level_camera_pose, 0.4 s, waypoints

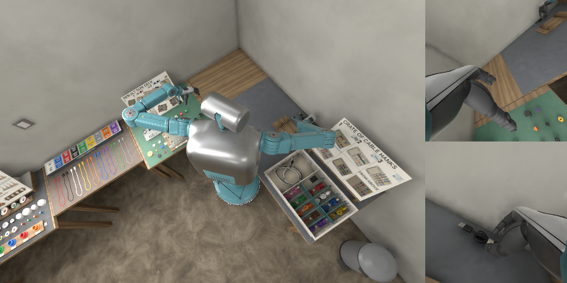R 474 1419 713, 4 94 34, 88 -20 44, 15, tips 15 25 125, 16 68 125, 7 43 74. L -349 1142 817, 0 100 0, -76 0 -65, 96, tips 15 12 123, 21 -106 124, 4 -106 125. Base. Camera 1450, -16 91 38, 98 17 0
R619855428504594534588480544015t500500500i500500500m500500500 L413786454500600500424500435096t500500500i500500500m500500500 B500500500

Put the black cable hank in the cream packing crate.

R619858428504594534588480544015t500502500i499499500 L413785454
